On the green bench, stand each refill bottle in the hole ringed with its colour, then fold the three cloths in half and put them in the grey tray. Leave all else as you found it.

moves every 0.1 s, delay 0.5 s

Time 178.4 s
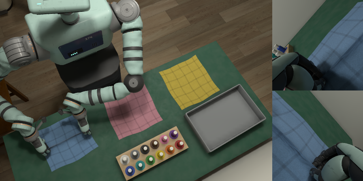C569 R394787285500600499545500411000t514538601i518549604m504549604e325742351 L440787308500600499454501589000t513463601i517453604m503454603e500729350

hold
hold
hold
R500501502 Lt503471482
R500497502 L500498502i498523487
R500491502 L499492502
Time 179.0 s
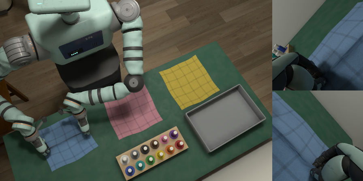C569 R394787285500600499545499411000t514538601i517549605m504548604e325742351 L440786308500600499454501589000t515463602i518454604m508453604e500729350

R500483501t504529481 L499484502t503471481m497513493
R500477501 L501477502t503470481
R501475502 L501475502
R501475502 L501475501
R500475501 L500475501
R500475501e496488492 L500475501
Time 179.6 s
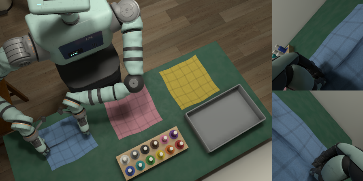C569 R394784285500600500545500411000t514538601i518549605m505548604e324741351 L440784308499600500454500589000t515463602i518455604m507453605e501729349

R500475501e497488492 L500476501501500499500e500484494
R500475501 L501476501
R500475501 L501475502
R500476501 L500475502
R500476501 L500475501
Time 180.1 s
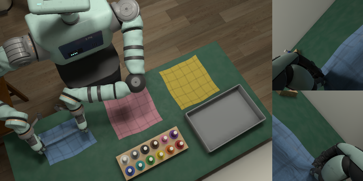C569 R394771285500600500545500411000t514538601i518549605m505548604e321733347 L440771308499600499455500589000t515463602i518456604m507454605e502723347

R500476501 L501477501
R500481501 L501481502
R500487501 L501486502
R500492501
L500497501
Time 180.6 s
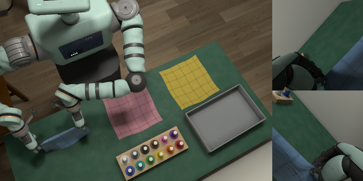C569 R394759285500600500545500411000t514538601i518549605m505548604e319725342 L440759308500600500455500589000t515463602i518456604m507454605e502714344

hold
hold
hold
hold
L501499502
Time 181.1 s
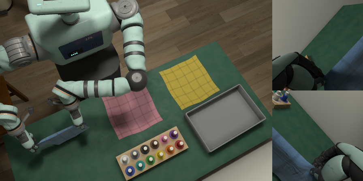C569 R394752285500600500545500411000t514538601i518549605m505548604e318718340 L440752308500600500455500589000t515463602i518456604m507454605e503708343

hold
hold
hold
hold
hold
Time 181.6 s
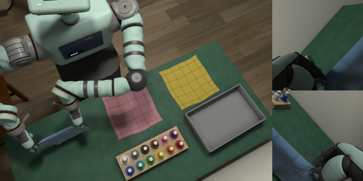C569 R394752285500600500545500411000t514538601i518549605m505548604e318718340 L440752308500600500455500589000t515463602i518456604m507454605e503708343

hold
hold
hold
hold
hold
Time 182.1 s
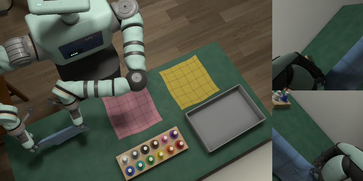C569 R394752285500600500545500411000t514538601i518549605m505548604e318718340 L440752308500600500455500589000t515463602i518456604m507454605e503708343

hold
hold
hold
hold
hold
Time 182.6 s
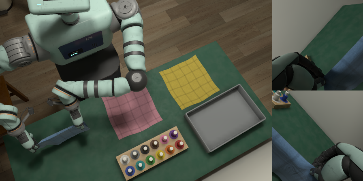C569 R394752285500600500545500411000t514538601i518549605m505548604e318718340 L440752308500600500455500589000t515463602i518456604m507454605e503708343

hold
hold
R500498501500501500500e497484498
Re495462495
Re495454495
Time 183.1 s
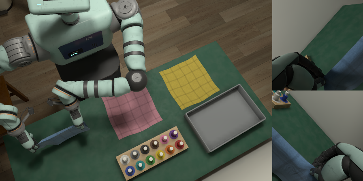C569 R394752285500600500545500411000t514538601i518549605m505548604e318718340 L440752308500600500455500589000t515463602i518456604m507454605e503708343

Re500453495
Re502456495
R501498502e505462495 L502499502
R505498503e507472492 L505499503
R510498505e510478489 L510498505e510494501
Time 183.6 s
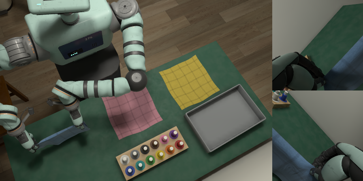C569 R394752285500600500544500410000t514538601i518549605m505548604e317710339 L440752308500600500455500589000t515463602i518456604m507454605e503708343

R518498508500499500500 L518498508e517488501
R525498510 L526498511
R530498511e546441470 L531498513
R533498513 L534499514
R534499514 L535499514
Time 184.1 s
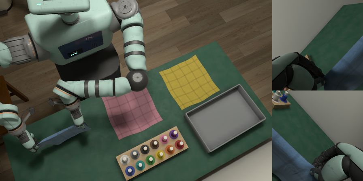C569 R395751285500600500544500410000t514538601i518549605m505548604e318689336 L441752309500600500455500589000t515463602i518456604m507454605e504708343

R534499514 L534498514
R534498513e542489480 L533498514e532502515
R534498513500499500500e535499482 L533499514500499500500e532504518
R534499514e532504483 L534499514e532503520
R534498513e532506484 L535499514e532503522
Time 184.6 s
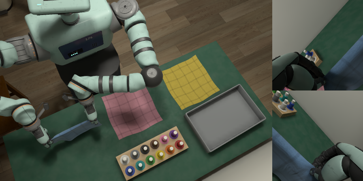C569 R410751290499600500545500411000t514538601i518549605m505548604e338665322 L456752314500600500455500589000t515463602i518456604m507454605e518704346

R535498513500500499500e527513484 L534498514501499499500e531504524
R533498513e515531480 L534498514
R522497509m500488494e502535483 L534499514
R508497504 L531499513
R500498500 L519498509m498513493
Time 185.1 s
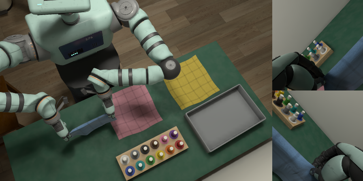C569 R429752297499600500546501411000t514538601i518549605m505548604e360659312 L475752321499600500454500589000t515463602i518456604m507454605e536704355

Li497524486
Lt501470480i497525486
Li497526486m500502500
hold
Lt502470480i497527485 B500501500
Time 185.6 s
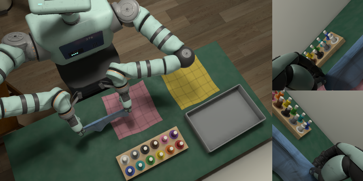C569 R442751302500600501547501412000t516539601i519549605m507548605e368669304 L492751328499600500454500589000t517463602i519453605m506456604e552706370

Lm500501500 B500507500
Li497528485 B500516500
Lt502469479m500501500 B500526500
Lm500501500 B500535499
Lm500501500 B500543499
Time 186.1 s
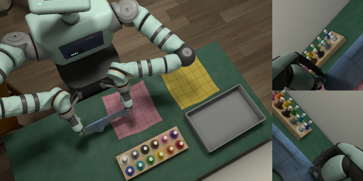C569 R442751302500600501547501412000t517539601i518549605m507548605e369670304 L492751328500600500454500589000t517462602i519453605m504467599e553706371

Li497528484 B500550500
Lt502468478m500501499 B500556500
B500562499
Lm500501500 B500565499
B500567499
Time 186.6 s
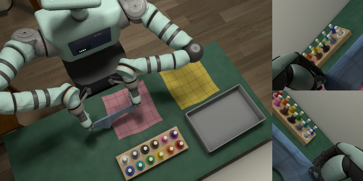C569 R453751308501600501547501412000t517539601i518549605m507548605e379669309 L503751334500600500454500589000t517462603i519453606m504468599e563706376

B500568499
Li497529484 B500568500
B500566500
B500563499
Lt502468478 B500558499
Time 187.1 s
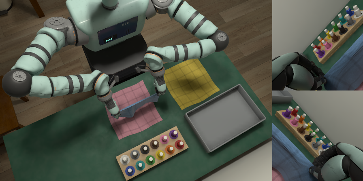C569 R482751323500600501547501412000t517539601i518549605m507548605e406670323 L533751348500600500454500589000t517462603i519453606m504469598e590706390

Lm500501500 B500552500
Lt502467478 B500545500
B500538499
Li496530483 B500530499
Lt502467477i496531483 B500520500
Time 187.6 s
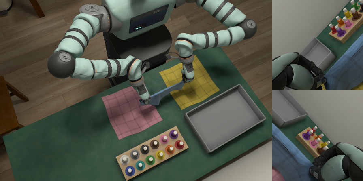C569 R515751339500600501546501411000t517539601i518549605m507548605e439670340 L565751365499600500454500589000t517462603i519453606m504469599e623706406

B500510500
hold
hold
hold
Lm500501499
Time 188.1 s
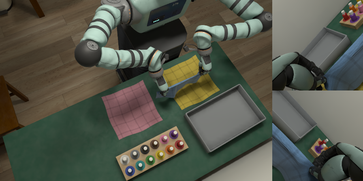C569 R534751349500600501546501411000t517539601i518549605m507548605e459670350 L585751374499600500454500589000t517461603i519453606m504470599e644706416

hold
hold
hold
hold
R499499501500500500500 L499498501500500500500
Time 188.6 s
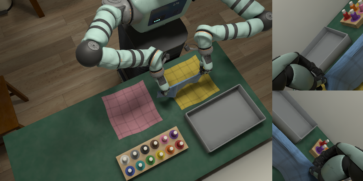C569 R534751349501600501546501411000t517539601i518549605m507548605e462670351 L585751374500600500454500589000t517462603i519454607m504470599e646706417

hold
hold
hold
R497498499
hold
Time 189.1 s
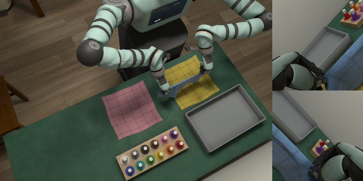C569 R535751349500600501546501411000t517539601i518549605m507548605e462670351 L585751374500600500454499589000t517462603i519454606m504471598e646706417

hold
L501499501
hold
hold
hold
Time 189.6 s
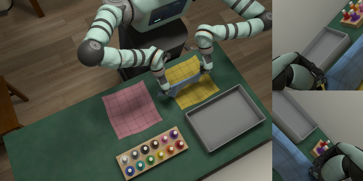C569 R535751350500600501547501412000t517539601i518549605m507548605e462670351 L585751375499600500454499589000t517462603i519454606m504471598e646706417

hold
hold
hold
hold
hold
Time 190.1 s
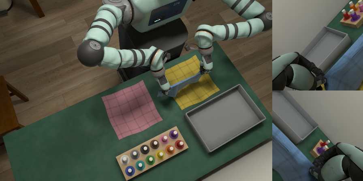C569 R535751350500600501547501412000t517539601i518549605m507548605e462670351 L585751374499600500454499589000t517462603i519454606m504471598e646706417

L499499500
L497499499
L496498499
L496498499
hold
hold
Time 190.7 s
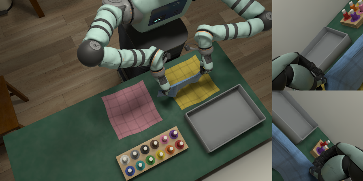C569 R535751350500600501547501412000t517539601i518549605m507548605e462670351 L585751374499600500454499589000t517462603i519454606m504471598e646706417

hold
hold
hold
hold
hold
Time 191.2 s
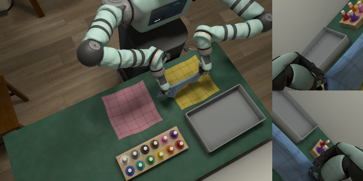C569 R535752349500600501546501411000t517539601i518549605m507548605e462670351 L584751374500600500454499589000t517462603i518454607m504471598e645706415

hold
hold
hold
R494498498 L494499499
R488498496e489497504 L489499497
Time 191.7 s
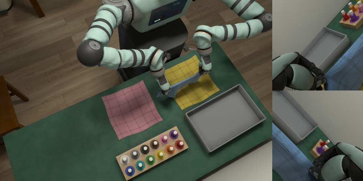C569 R535752349500600501546501411000t517539601i518549605m507548605e462670351 L584751374500600500454499589000t517462603i518454607m504471598e645706415

R480498493e482493508 L481498494
R474498490e477493511 L475498491
R471498489e474492513 L472499490
R471498489e474492514 L471498490
R472498489e475493514 L472498490
R472498490e473498515 L472499490
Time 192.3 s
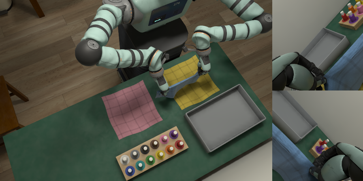C569 R533752349500600501546501411000t517539601i518549605m507548605e460669352 L582752373499600500454499589000t517462603i518454607m504471598e643706413

R472498490e473500516 L472498490
R472499490e473504516 L472499491
R472498490 L472498491
R472498490 L472499491
R472498490 L472498491
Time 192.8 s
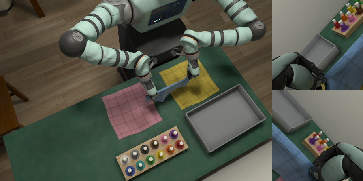C569 R519752343501600501546501411000t517539601i518549605m507548605e446665359 L567752367500600501454499589000t517462603i518454607m504471598e630704402

R472498490 L472498491e472505491
R472498489 L472498490
R472498490 L472499491
R473498490 L473499491
R474498491 L474499492
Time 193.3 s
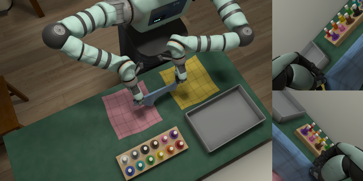C569 R504752337501600501546501411000t517539601i518549605m507548605e430669369 L552752361500600501454499589000t517462603i518454607m504471598e615703394

R479498493 L480498494
R486498495 L486498496
L493498499
R498497500
hold
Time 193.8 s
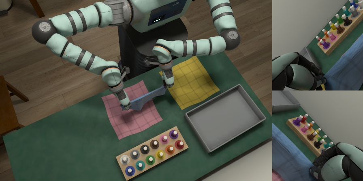C569 R489752331501600501546501411000t517539601i518549605m507548605e415680381 L538752355500600501454499589000t517462603i518454607m504471598e600704390

hold
hold
hold
hold
hold
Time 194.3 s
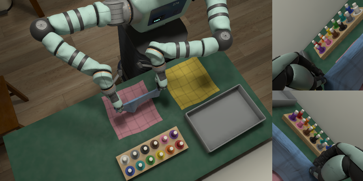C569 R482751328501600501546501411000t517539601i518549605m507548605e411684386 L531751353500600501454499589000t517462603i518454607m504471598e594704389

hold
hold
hold
hold
Re499505500
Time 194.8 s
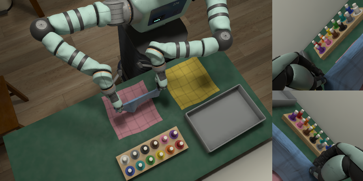C569 R482751328500600501546501411000t517539601i518549605m507548605e411685386 L531751353500600500454499589000t517462603i518454607m504471598e594704389

Re496518502
Re495530503
Re493538505
Re497546505
Re501550504
Re505554504
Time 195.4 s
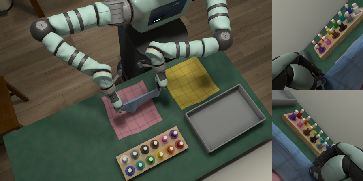C569 R482751328500600501546501411000t517539601i518549605m507548605e411685386 L531751353499600500454499589000t517462603i518454607m504471598e594704389

Re510555504
Re516557503
Re519550502
R500498501
hold
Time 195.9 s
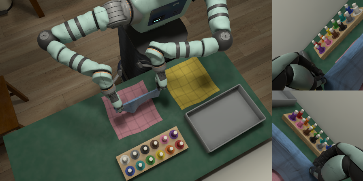C569 R482751328501600501546501411000t517539601i518549605m507548605e409707389 L531751353500600500454499589000t517462603i518454607m504471598e594704389

hold
hold
R504498502 L504499503
R510498503e504502493 L510499505e509504501
R519498506e507501486 L520499507e518503503
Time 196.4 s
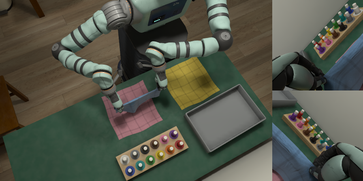C569 R483752328501600501546501411000t517539601i518549605m507548605e415732390 L531751353500600500454499589000t517462603i518454607m504471598e594704389

R528497508e509498480 L528498509e525500504
R533497509 L533498511e530500506
R535497510499500500500 L536499512e533500508
R537497511 L537499511500499499500e534500510
R537497510 L536498511e533501513
R536497510 L536498512
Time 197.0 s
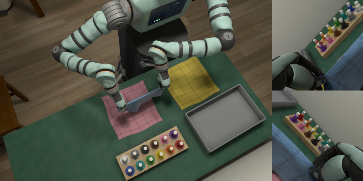C569 R487752329500600501546501411000t517539601i518549605m507548605e417732387 L536752354499600500454499589000t517462603i518454607m504471598e599705389

R536497511 L537499512
R537498511e536509472 L537499512
R537498510e539510474 L537498511
R537497510500499500500e540508477 L537499511500499500500
R537497510 L537499511
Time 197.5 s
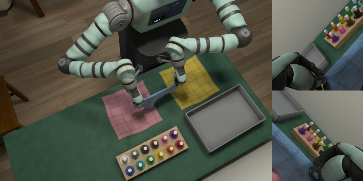C569 R507752334500600500546500411000t517539601i518549605m507548605e426730371 L555751359500600500454500589000t517462603i518454607m504471598e617705395

R537497511 L537499512
R537497511 L537499512
R537498510 L537498512500499499500e526505534
R536498510 L537498511
R536497510e542504494 L537499511
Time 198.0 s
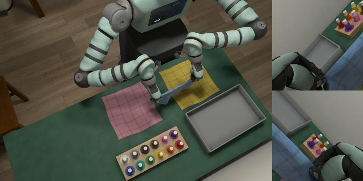C569 R527752340500600501547501412000t517539601i518549605m507548605e446734356 L575751365499600500453500589000t517462603i518454607m504471598e636706406

R536498510 L536499511
R536498510499500500500 L536499511
R536497509 L536499509
R535498504 L535499504
R533499498 L533499498
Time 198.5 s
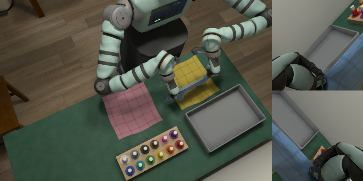C569 R547752345499600501548501412000t517539601i518549605m507548605e469734348 L595751370500600500453500588000t517462603i518454607m504471598e651708425

R527500492 L527500491
R521500486 L521501485
R516500480 L516501480
R513500477 L513501477
R512501477 L511502477
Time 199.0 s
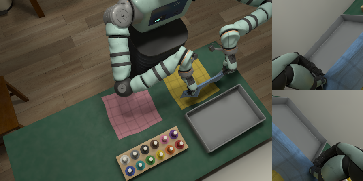C569 R568752349499600500548501412000t517539601i518549605m507548605e491734346 L615752375500600500453500588000t517462603i518454607m504471598e661706445

R511503477 L510504477
R509505479 L509504480
R507505482 L507505483
R506505485 L506506485
R506506486 L506507487
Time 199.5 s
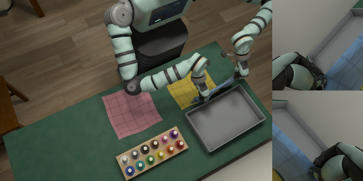C569 R580753341499600500548501412000t517539601i518549605m507548605e500733348 L627753366500600500453500588000t517462603i518453607m504471598e661706447

R505508486 L505508488
R505509487 L506509488
R505509488 L506509488
R505509488 L506508488
R505509488 L505508488
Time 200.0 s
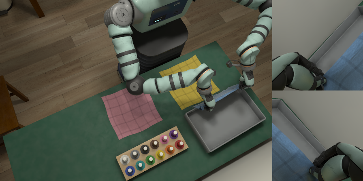C569 R586756331499600500548501412000t517539601i518549605m507548605e502731348 L633756356500600500453500588000t516461603i518453607m504471598e659710442

R505508488 L506509488
R505508488 L506509488
R505509488 L505509489
R505509489 L505509490
R504509491 L505509491
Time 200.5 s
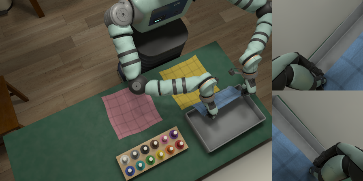C569 R590762323499600500548501412000t517539601i518549605m507548605e505731348 L637762349500600500453500588000t516461603i518453607m504471598e657714438

R503509492 L503508492
R503508492 L503508493
R503508493 L503508493
R503508493 L503508494
R502508493 L503508494
